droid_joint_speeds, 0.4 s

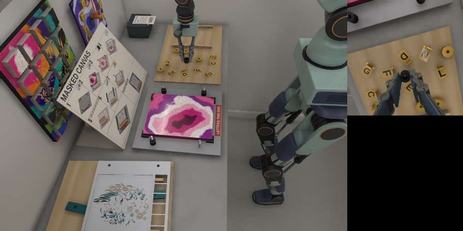R joints 12 40 -3 99 3 42 -105, 529 -128 86, 0 0 -100, 100 -3 0, 21. Torso joints 426. Base. Camera 446 759 799, 11 -61 -78, -99 -11 -6

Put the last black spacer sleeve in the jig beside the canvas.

[-0.40, -0.21, 0.03, 0.30, -0.03, -0.09, 0.45, 0.90, 0.000, 0.000, 0.000, 0.000]
